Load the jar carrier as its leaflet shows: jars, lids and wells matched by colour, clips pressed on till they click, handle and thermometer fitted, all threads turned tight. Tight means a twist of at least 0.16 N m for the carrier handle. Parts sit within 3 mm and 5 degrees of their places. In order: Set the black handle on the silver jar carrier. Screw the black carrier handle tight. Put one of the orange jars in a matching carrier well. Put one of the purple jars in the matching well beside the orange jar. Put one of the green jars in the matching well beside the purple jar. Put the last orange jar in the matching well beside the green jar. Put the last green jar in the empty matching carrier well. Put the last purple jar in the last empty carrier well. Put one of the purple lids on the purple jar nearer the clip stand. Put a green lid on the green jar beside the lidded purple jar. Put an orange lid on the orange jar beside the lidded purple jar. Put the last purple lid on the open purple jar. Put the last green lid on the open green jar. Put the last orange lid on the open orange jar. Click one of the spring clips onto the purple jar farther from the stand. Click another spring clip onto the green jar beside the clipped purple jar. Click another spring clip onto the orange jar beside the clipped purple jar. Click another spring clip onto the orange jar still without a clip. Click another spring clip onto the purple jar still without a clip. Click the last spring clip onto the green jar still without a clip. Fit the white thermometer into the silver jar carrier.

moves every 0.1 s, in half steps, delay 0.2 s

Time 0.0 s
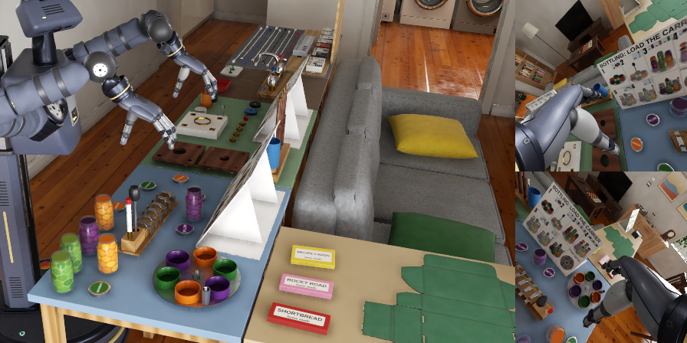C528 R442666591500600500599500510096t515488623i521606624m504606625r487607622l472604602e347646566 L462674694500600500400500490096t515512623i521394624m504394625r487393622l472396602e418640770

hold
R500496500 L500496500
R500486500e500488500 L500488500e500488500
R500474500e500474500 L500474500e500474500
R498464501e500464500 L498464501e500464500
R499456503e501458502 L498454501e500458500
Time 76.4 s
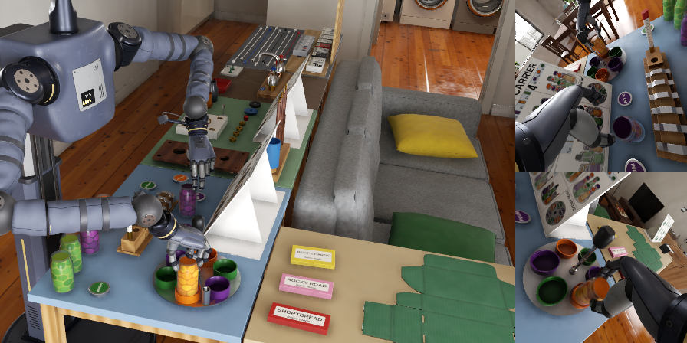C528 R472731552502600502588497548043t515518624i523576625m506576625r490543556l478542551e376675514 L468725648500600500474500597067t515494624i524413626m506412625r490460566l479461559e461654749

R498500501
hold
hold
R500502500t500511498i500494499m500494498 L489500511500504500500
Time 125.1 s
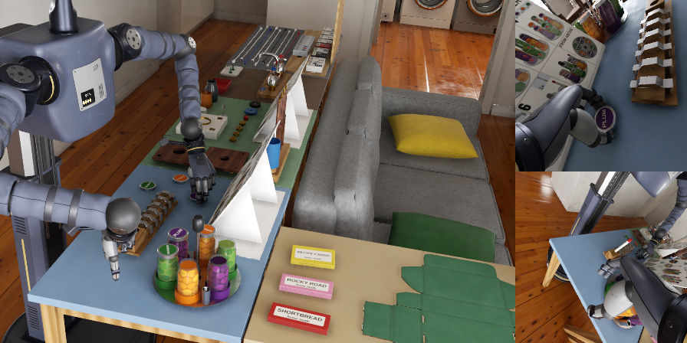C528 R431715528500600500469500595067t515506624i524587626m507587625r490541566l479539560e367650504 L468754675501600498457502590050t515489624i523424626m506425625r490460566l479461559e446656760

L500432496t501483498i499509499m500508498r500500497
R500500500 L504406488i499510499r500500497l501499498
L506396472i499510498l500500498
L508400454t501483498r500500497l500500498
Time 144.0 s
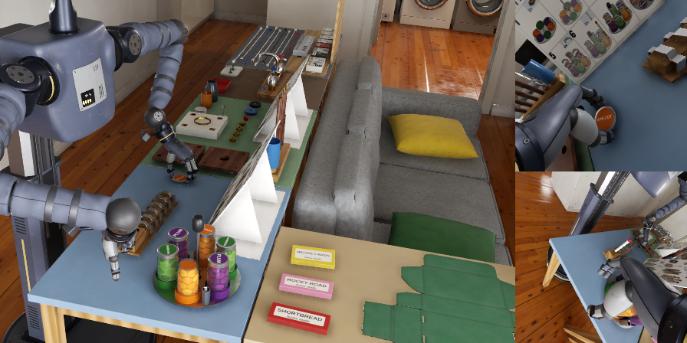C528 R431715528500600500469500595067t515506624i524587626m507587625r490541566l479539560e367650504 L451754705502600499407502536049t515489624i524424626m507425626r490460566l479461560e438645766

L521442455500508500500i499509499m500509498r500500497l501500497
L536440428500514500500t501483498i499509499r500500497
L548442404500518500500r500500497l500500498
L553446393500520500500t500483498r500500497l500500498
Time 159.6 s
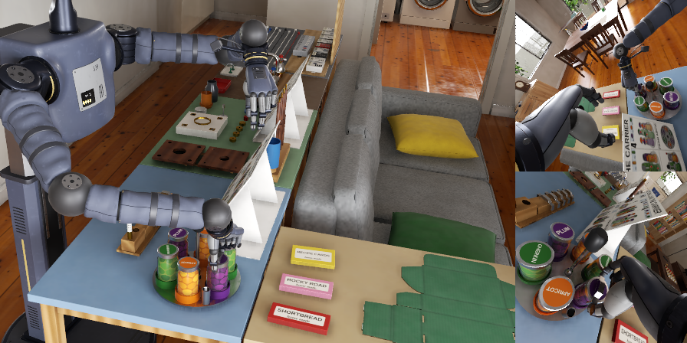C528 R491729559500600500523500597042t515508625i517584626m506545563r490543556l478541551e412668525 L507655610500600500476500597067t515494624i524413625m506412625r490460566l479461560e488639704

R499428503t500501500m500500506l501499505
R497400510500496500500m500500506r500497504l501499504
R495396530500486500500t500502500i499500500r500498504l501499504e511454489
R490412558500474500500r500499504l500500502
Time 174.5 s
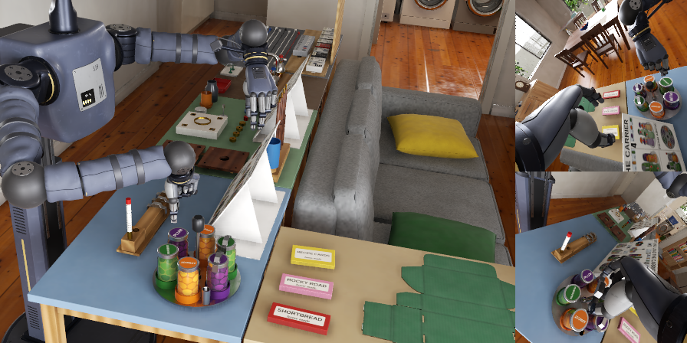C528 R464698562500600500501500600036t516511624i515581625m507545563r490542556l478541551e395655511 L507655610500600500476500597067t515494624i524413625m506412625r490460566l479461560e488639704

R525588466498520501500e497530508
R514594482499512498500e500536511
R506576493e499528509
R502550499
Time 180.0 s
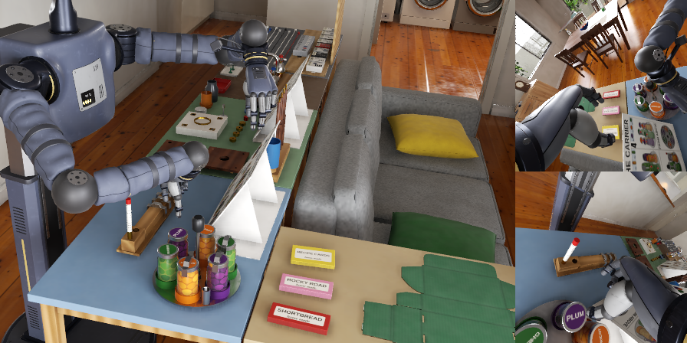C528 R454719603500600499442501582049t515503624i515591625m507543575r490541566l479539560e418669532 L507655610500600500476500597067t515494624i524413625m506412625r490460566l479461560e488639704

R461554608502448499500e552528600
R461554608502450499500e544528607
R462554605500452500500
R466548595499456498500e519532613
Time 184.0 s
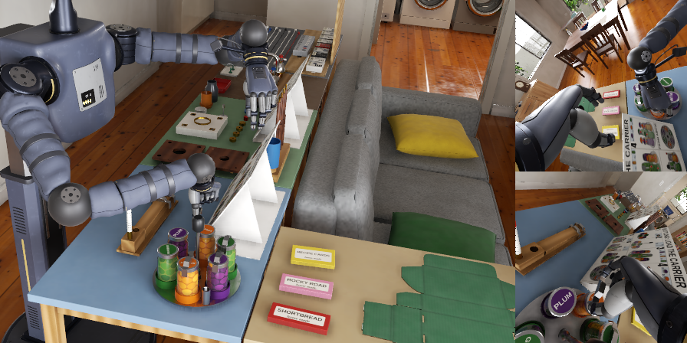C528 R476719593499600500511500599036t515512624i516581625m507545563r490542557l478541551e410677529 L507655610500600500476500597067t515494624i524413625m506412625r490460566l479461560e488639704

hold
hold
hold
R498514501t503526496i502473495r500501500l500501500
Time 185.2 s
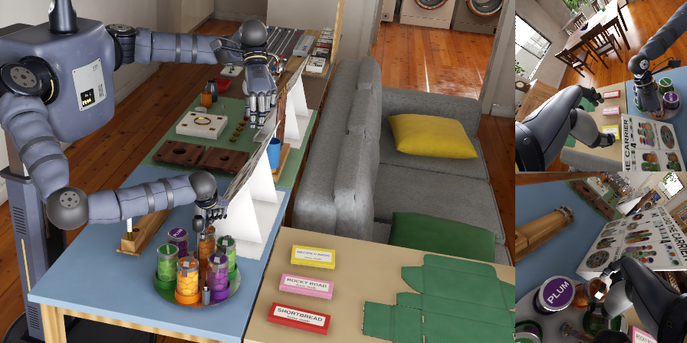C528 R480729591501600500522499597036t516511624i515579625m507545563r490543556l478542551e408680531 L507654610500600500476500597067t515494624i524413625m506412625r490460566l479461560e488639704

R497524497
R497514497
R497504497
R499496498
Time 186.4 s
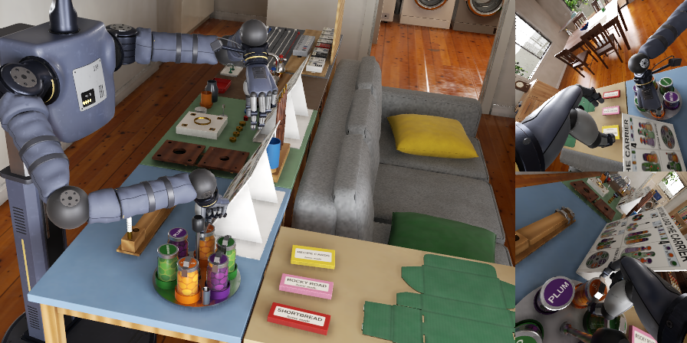C528 R480728591500600500522500598036t516511624i515579625m507545563r490543556l478542551e408679530 L507655610500600500476500597067t515494624i524413625m506412625r490460566l479461560e488639704

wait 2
R498500501t502530495i503473494
Rt500510499i500491499
Rt500499500i500501500
Rt500498500i500502500
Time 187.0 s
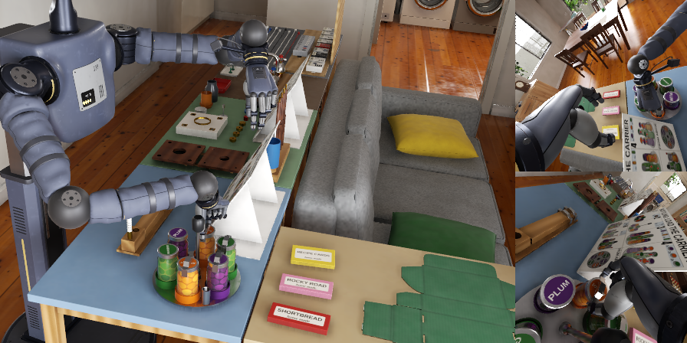C528 R480729591500600500519500598037t516510624i516579625m507545563r490543556l478542551e409679531 L507655610500600500476500597067t515494624i524413625m506412625r490460566l479461560e488639704

R500498500t500497500i500503500
R500494500t500497500i500503500
R500482500t500492500i500510500m500499505r500498503l501498503
R498468501t500494500i500508500m500500506r500499503l500499503
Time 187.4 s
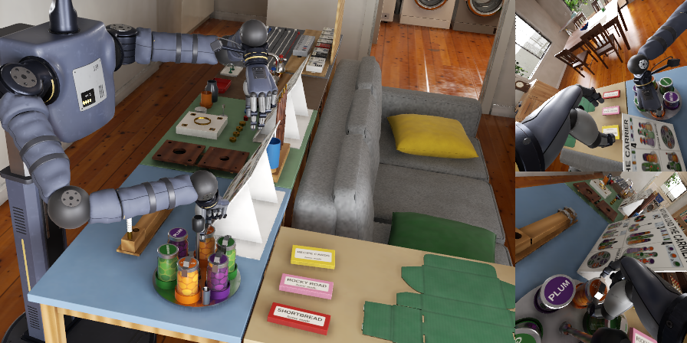C528 R480729591500600500519500598041t516507624i515582625m507545563r490543556l478542551e409679531 L507655610500600500476500597067t515494624i524413625m506412625r490460566l479461560e488639704

R487458510500492500500t500497500m500500506r500498506l501498505
R473458524500480500500t500501500m500500506r500499503l500499503
R450478543500464500500m500499505r500500502
R428502563500450500500r500500502l500500502
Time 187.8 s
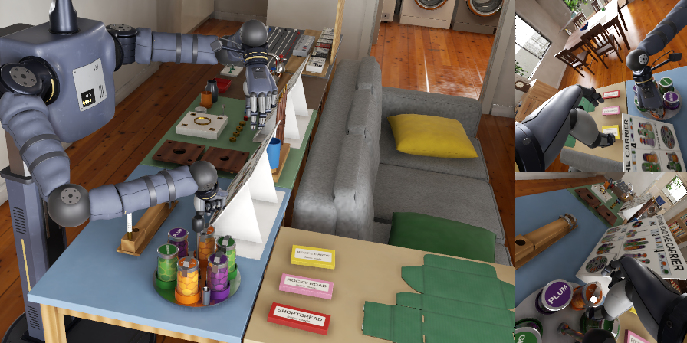C528 R478721592500600500515500599051t516501624i515590625m507544569r490541561l478540555e409677529 L507655610500600500476500597067t515494624i524413625m506412625r490460566l479461560e488639704

R419522573500440500500
R419532577501438502500r500500502
R424536581499438503500r500500502l501500502e531518546
R433536586498438501500r500500502e540516557
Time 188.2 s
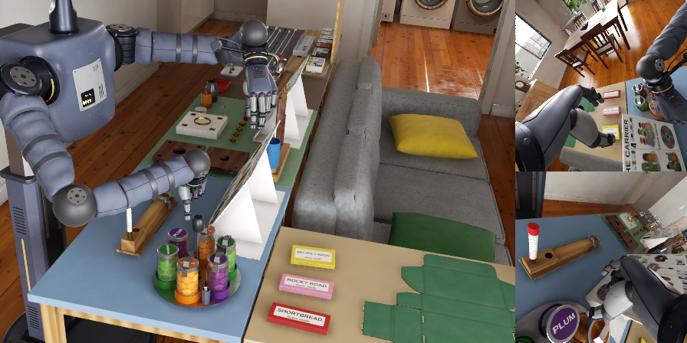C528 R463723606501600500476500597050t515502624i515591625m507543574r490541563l478540558e411679532 L507655610500600500476500597067t515494624i524413625m506412625r490460566l479461560e488639704

R444536593500438500500e546518574
R453536598501438502500r500499501
R461534603501438502500r500499501
R466534606500438500500
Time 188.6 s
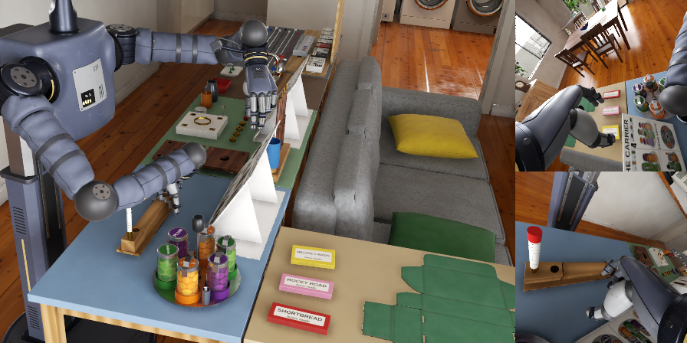C528 R449731625500600500435501576050t515502624i515591625m507543574r490541565l479539559e419683545 L507655610500600500476500597067t515494624i524413625m506412625r490460566l479461560e488639704

R472534603500442500500
R477530595500448500500
R484522569502462499500
R491512542502476499500
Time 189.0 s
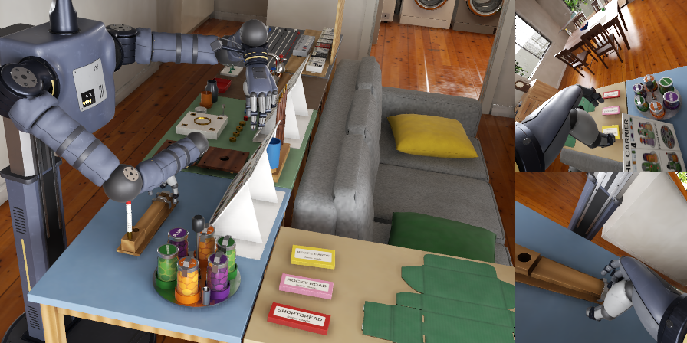C528 R443739648500600499408500539050t515502624i515591625m507543574r490540566l479539560e429685570 L507655610500600500476500597067t515494624i524413625m506412625r490460566l479461560e488639704

R496504517
R497502503500498500500
hold
hold
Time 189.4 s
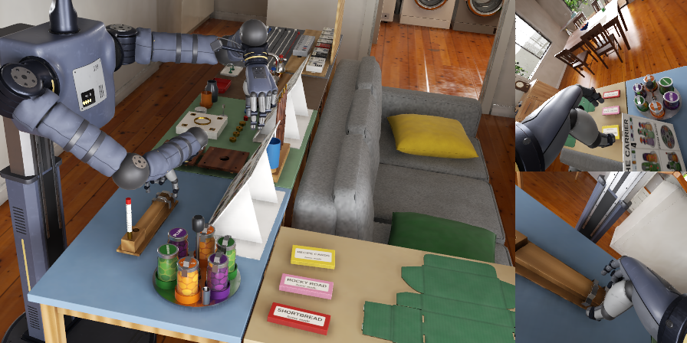C528 R441741656500600500403500524050t515502624i515591625m507543574r490540566l479539560e431685585 L507655610500600500476500597067t515494624i524413625m506412625r490460566l479461560e488639704

R501514502t500505500i500494500
R503530501t500506500i500493500
R501534502i500493500
R500530500t500505500i500494500
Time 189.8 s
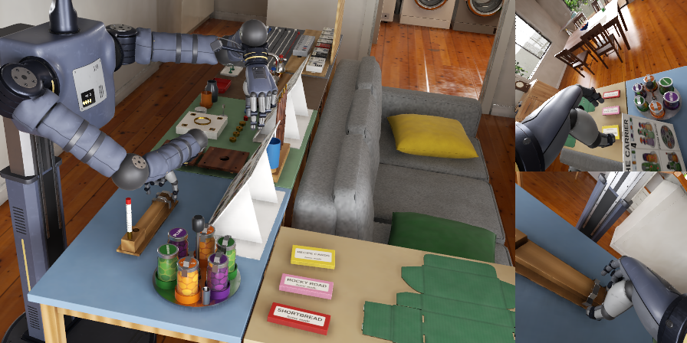C528 R441744656500600500403500524044t515506624i515586625m507543574r490540566l479539560e431686586 L507655610500600500476500597067t515494624i524413625m506412625r490460566l479461560e488639704

R500518500t500505500i500494500
Ri500495500
hold
Rt500509500i501491500m500500498r500500498l500500498
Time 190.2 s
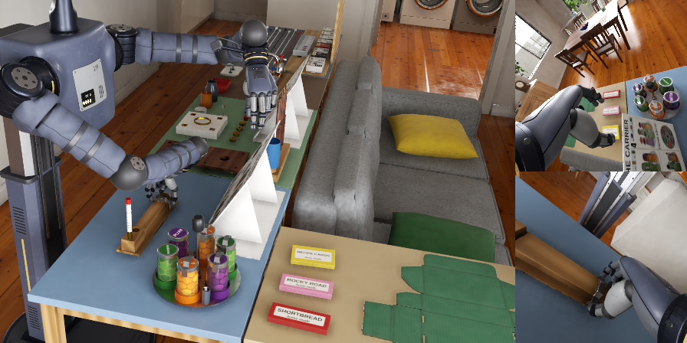C528 R441748656500600500403500525038t516509624i515581625m507543574r490540566l479539560e430687587 L507655610500600500476500597067t515494624i524413625m506412625r490460566l479461560e488639704

R500498500t500516499i501485499m500500497r500500497
R500484500i501484498m500500497l501500497
R501464497t501517498i501483497m500500497r500500497
R502434488500506500500m500500497r500500497l501500498e516478470
R507412474500516500500t501518498i502484498m500500497r500500497l500500498e518472448
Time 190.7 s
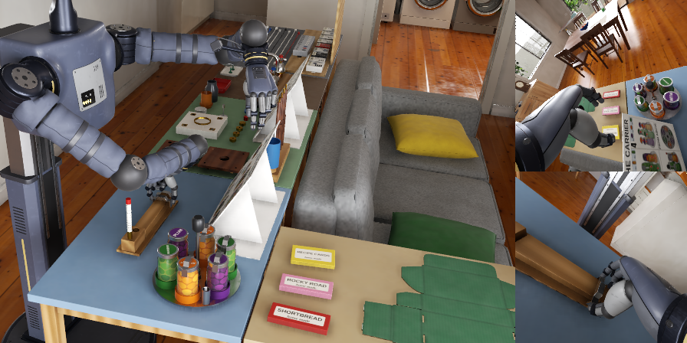C528 R441745656500600500403500525036t515510624i515580625m507543570r490540563l479539557e430686586 L507655610500600500476500597067t515494624i524413625m506412625r490460566l479461560e488639704

R517416444500534500500m500500497r500500497l500500498e514464411
R525434417500552500500e500466380
R530454400500562500500m500500497r500501497l500501498
R529472394501564502500
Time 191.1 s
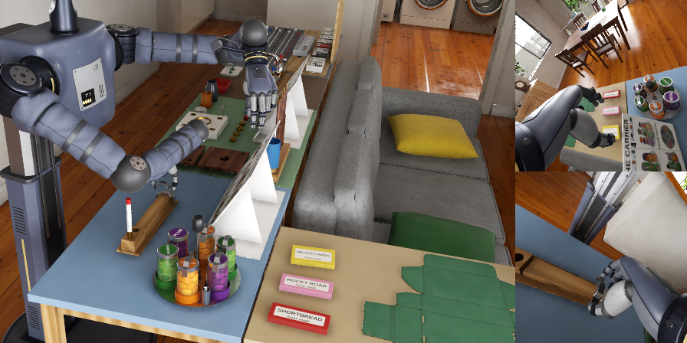C528 R444729648501600500409501542036t515510624i515580625m507543567r490540560l479540554e433681574 L507654610500600499476500597067t515494624i524413625m506412625r490460566l479461560e488639704

R529482394501564502500
R530484396500564500500m500501498r499501499l500501498e432504398
R531484398500564500500
R530484396500564500500
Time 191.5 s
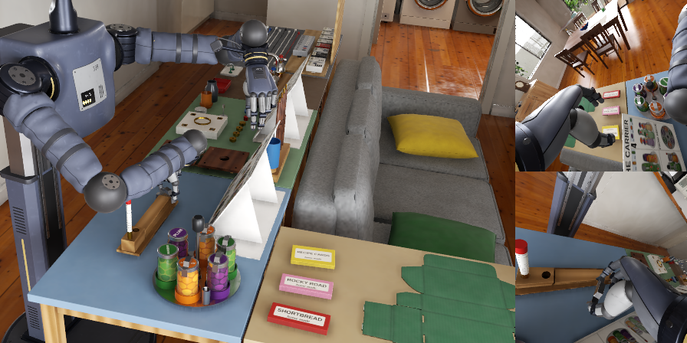C528 R450723625500600500439500579036t515511624i515580625m507543564r490541557l479541553e424678547 L507655610500600500476500597067t515494624i524413625m506412625r490460566l479461560e488639704

R532484395498564501500m500501499r500501499
R530486396498564501500
R528494401500562500500
R526502413500554500500
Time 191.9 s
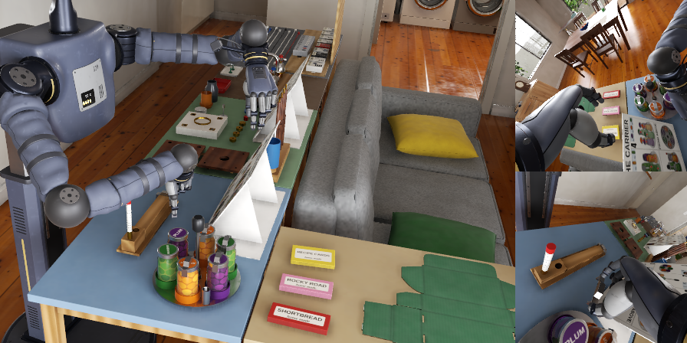C528 R457719602500600500484500599037t515511624i515580625m507545563r490542556l478541551e408677528 L507655610500600500476500597067t515494624i524413625m506412625r490460566l479461560e488639704

R520510436500538500500
R512518465500522500500
R506514487
hold
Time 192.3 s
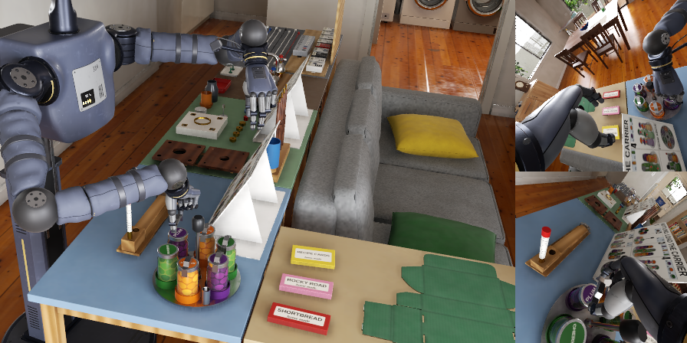C528 R462720585500600500519500598037t515511624i515580625m507545562r490542556l478541551e395674519 L507655610500600500476500597067t515494624i524413625m506412625r490460566l479461560e488639704

hold
hold
R499512503500502500500t502521498i501480497m500500501r500501500
R500526504t503533493i503469492
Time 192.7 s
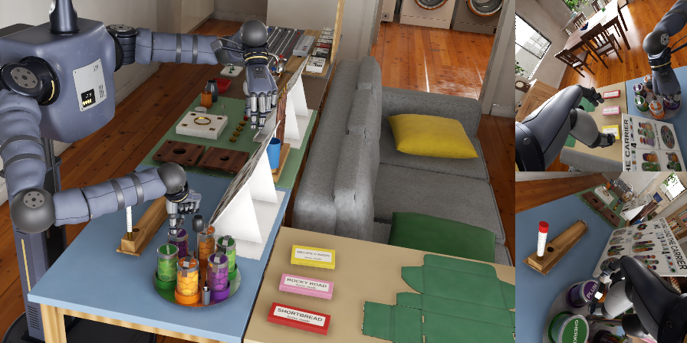C528 R462721584500600500521500598037t515511624i515580625m507545562r490542556l478541551e393675518 L507655610500600500476500597067t515494624i524413625m506412625r490460566l479461560e488639704

R499532503t503537491i504465490
R500530500t503538491i505463490
R500530500i505463489
R501526502
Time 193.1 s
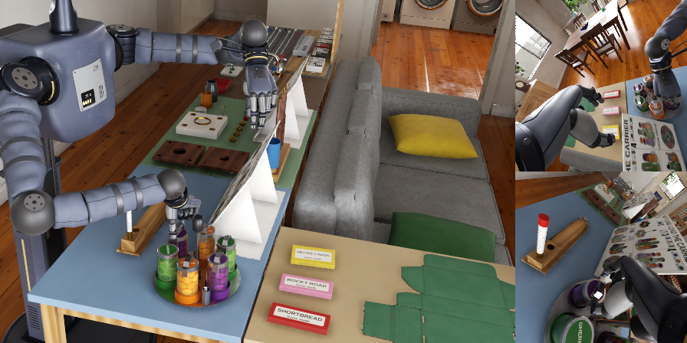C528 R462727585500600500522500598036t516512624i515580625m507545563r490543556l478541551e393677519 L507655610500600500476500597067t515494624i524413625m506412625r490460566l479461560e488639704

R498526501
R497528499
R499528498
R497524499
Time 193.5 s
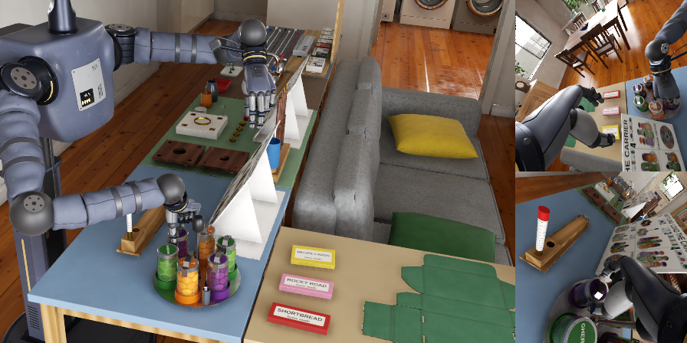C528 R462729585501600500522499597037t516510624i516578625m507545563r490543556l478541551e393678520 L506654610500600500476500597067t515494624i524413625m506412625r490460566l479461560e488639704

R497514499
R497504497
R497496499
R499490498
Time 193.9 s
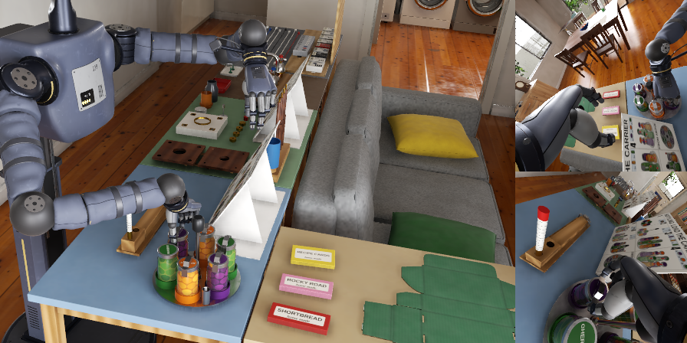C528 R462729585501600500522500598037t516510624i516578625m507545563r490543556l478541551e393678520 L507655610500600500476500597067t515494624i524413625m506412625r490460566l479461560e488640704

R499488498
Re502488495
hold
hold
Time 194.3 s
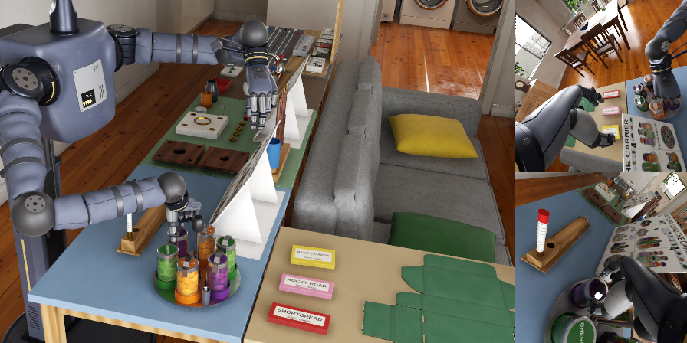C528 R462728585500600500522500598037t515510624i516578625m507545563r490543556l478541551e393678520 L507655610500600500476500597067t515494624i524413625m506412625r490460566l479461560e488639704

hold
R498504501
R498508501
hold
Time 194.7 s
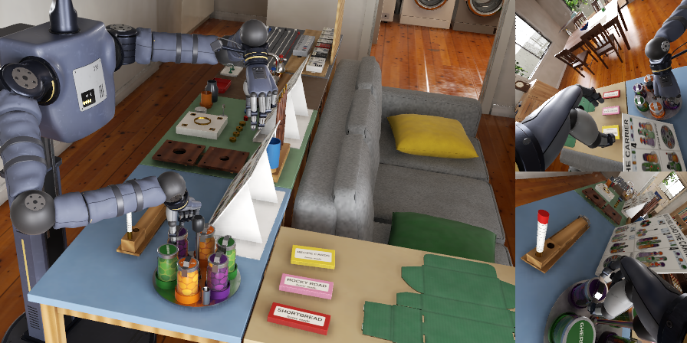C528 R462728585500600500522500598037t515510624i516578625m507545563r490543556l478541551e393676519 L507655610500600500476500597067t515494624i524413625m506412625r490460566l479461560e488639704

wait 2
Li500499500m500501500
Lt500504501i498494501m499512498
Lt500511500i495488500m499530483
Lt500515499i493485499m500541460
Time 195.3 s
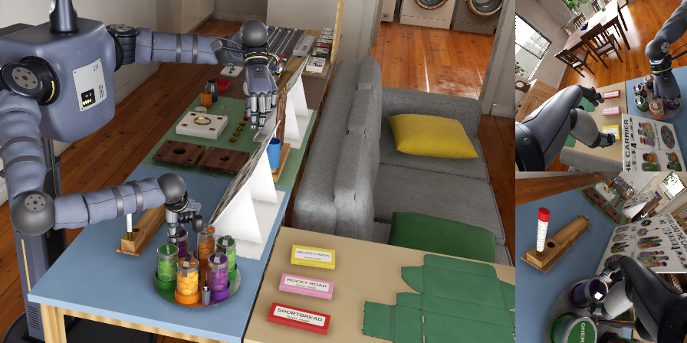C528 R462729585500600500522500598037t515510624i516578625m507545563r490543556l478541551e393677519 L507655610500600500476500597067t515495625i523411626m506415625r490460566l479461560e488639704

Lt500514498i494488498m501530455
Lm501513473
Lm501503491
Lm500500495
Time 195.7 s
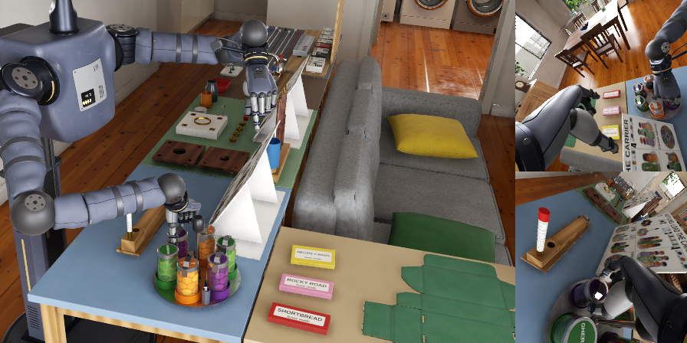C528 R462729585500600500522500598037t515510624i516578625m507545563r490543556l478541551e393677519 L507655610500600500476500597071t515511623i516395624m506456582r490460566l479461560e488639704

hold
R500500500t501520498i501482497 L493506505500506500500t500492501i499508501
R500502500t500499500i500499500 L485520512500514500500t500488501i499512501
Rt500498500i500501500 L472540526500528500500t500487501i500511500
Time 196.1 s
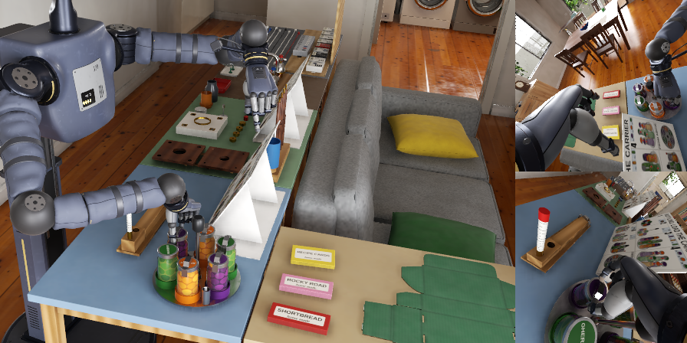C528 R462729585500600500522500598037t515510624i516578625m507545563r490543556l478541551e393677519 L507655610500600500477500597071t515512623i516396624m506456575r490460566l479461560e488639704

Rt500498500i500503500 L452564542500544500500t500496501i501500500m500500499l500500499
Rt500497500i500503500 L440582554500556500500t500497500i500497499m500501500
R500498500t500494499i500508500m500499503r500499502l500499501 L433590559500562500500t500496500i500503500
R500488500i499509500m500499506r500498504l501497503 L431592559500564500500t500490500i500512500m500500498r500500499l500500499
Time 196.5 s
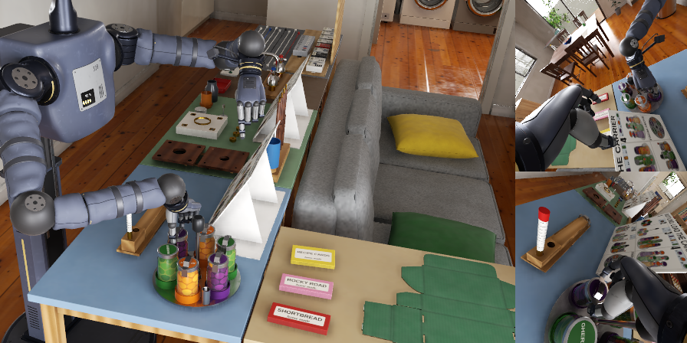C528 R462729585500600500522500598041t515507624i516581625m507545563r490543556l478541551e393677519 L499666617500600500502500600054t515500625i515406626m506456574r490460566l479461559e486646711

R500472500t500497500m500498507r500499503l500498505 L431594559501564502500t500499500i500500499m500499500r500500501l500500501
R490456495m500500506r500499507l500499503 L431594559501564502500t500497500i500501500r499500500l500500501
R474442484m500500505l500500502 L431594559501564502500t500504500i500496500m500500501r500500501e473532534
R449446468t500501500l501500502 L429594560502566499500i500499500
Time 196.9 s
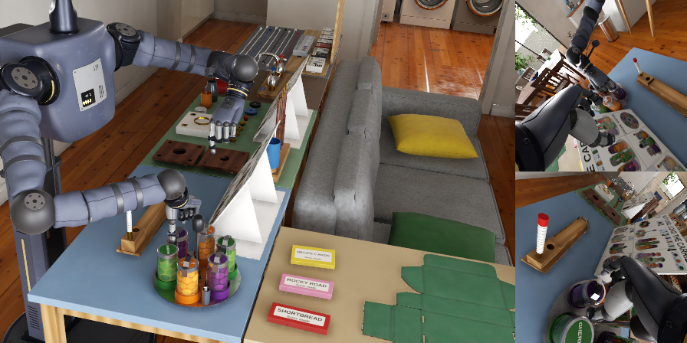C528 R462725585500600500522500598050t515501624i515590625m507543570r490541560l478539555e393676519 L484686630500600500548500588046t515494625i515411626m506456573r490460566l479461559e479657722

R418466450r500500502 L429592560502566499500
R399484439 L428592558501564502500
R393494435l500500502 L430592558501564502500
R393498435m500500501 L433592559500564500500
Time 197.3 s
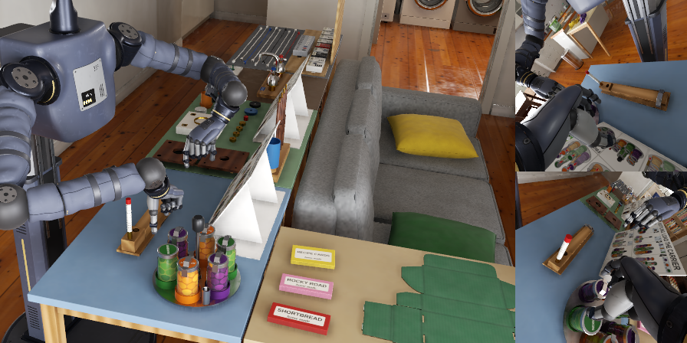C528 R448715577500600500522500598050t515502624i515590625m507544574r490541565l479539557e382669512 L469706643500600500584500555049t515497625i515410626m506456574r490460566l479461560e473664729

R393498435l500500502 L434592561500564500500
R398498437 L433592559500564500500
R402500442 L436588555502560499500e487524499
R421500452 L447570545502550499500
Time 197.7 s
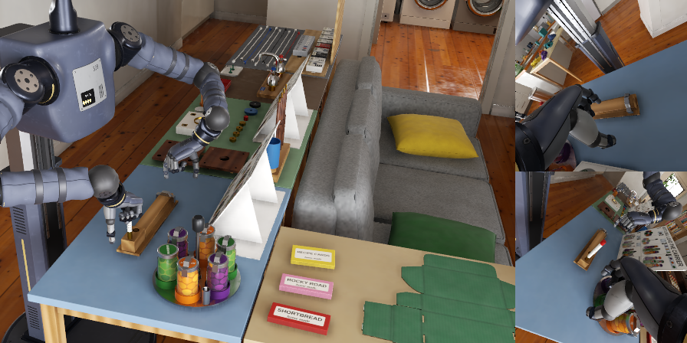C528 R425715562500600500522500598050t515502624i515590625m507544574r490541566l479539559e356655506 L454727656500600500600500509049t515497625i515409626m506456574r490460566l479461560e468671731

R446500466 L463548532500534500500
R471500481 L481526518500520500500
R491500493 L494510507
L498502501
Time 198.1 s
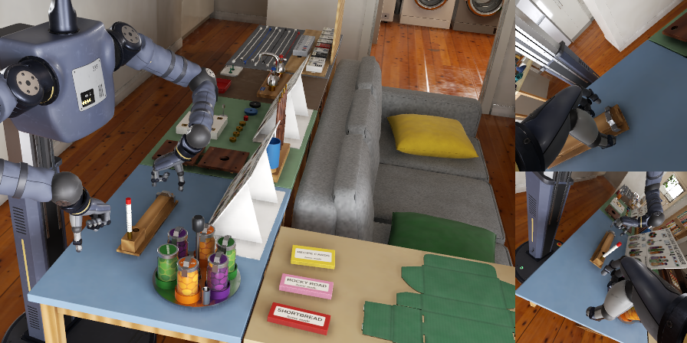C528 R410715553500600500522500598050t515502624i515590625m507544575r490541566l479539559e339637507 L444740665500600500597500477049t515497625i515409626m506456574r490460566l479461560e465676731

hold
hold
L500516500500498500500t500497500i500504500
L499532498
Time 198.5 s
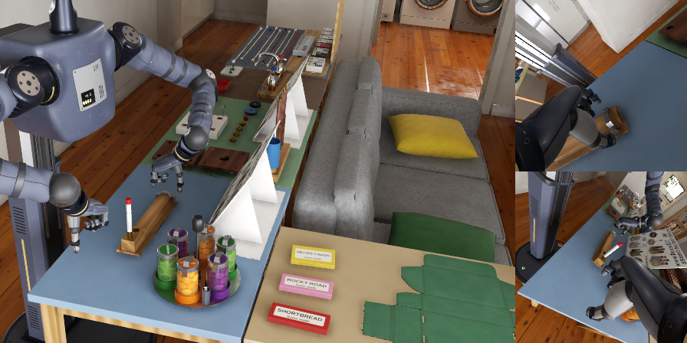C528 R409715553500600500522500598050t515502624i515590625m507544575r490541566l479539559e338636507 L443741665500600500597500475049t515497625i515409626m506456574r490460566l479461560e465676731

R500500500 L499536498500498500500i500504500
L502530499t500497500i500505500
L500516500
Lt500497500i500505500
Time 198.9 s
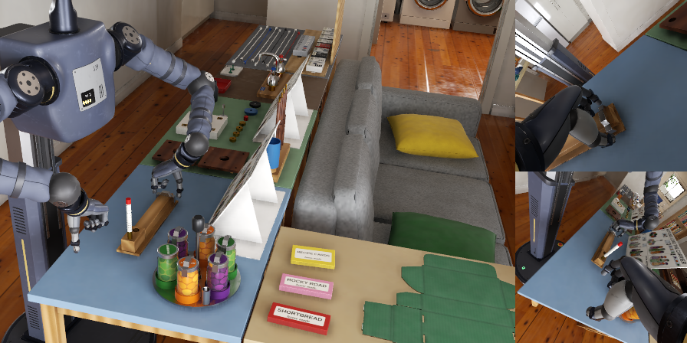C528 R409715553500600500522500598050t515502624i515590625m507544575r490541566l479539559e338636507 L443748665500600500597500476044t515494625i515414626m506456574r490460566l479461560e464679730

L500500500t500497500i500505500
Li500505500
Lt500501500i500501500
Lt500495500i500506500m500500499r500500499l500500499
